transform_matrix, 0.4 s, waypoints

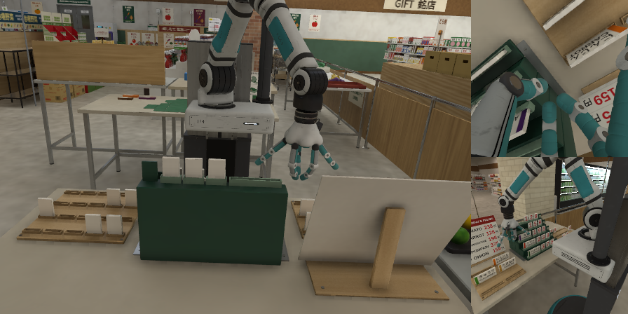R 489 260 169, 0 -1 -100, 100 1 0, 18, tips 0 -17 147, 111 -36 131, 10 14 146, -10 14 147, -112 -36 130. Base. Camera 1388 75 531, -94 1 -34, -1 100 4
matrix: -0.010 1.000 0.000 0.489 1.000 0.010 -0.012 0.260 -0.012 0.000 -1.000 0.169; gripper: 0.018; thumb: 0.000 -0.017 0.147; index: 0.111 -0.036 0.131; middle: 0.010 0.014 0.146; ring: -0.010 0.014 0.147; little: -0.112 -0.036 0.130
base: 0.000 0.000 0.000

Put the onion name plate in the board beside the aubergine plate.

matrix: -0.002 1.000 0.000 0.434 1.000 0.002 -0.001 0.344 -0.001 0.000 -1.000 0.079; thumb: 0.000 -0.018 0.146; index: 0.113 -0.037 0.129; middle: 0.009 0.014 0.146; ring: -0.010 0.013 0.147
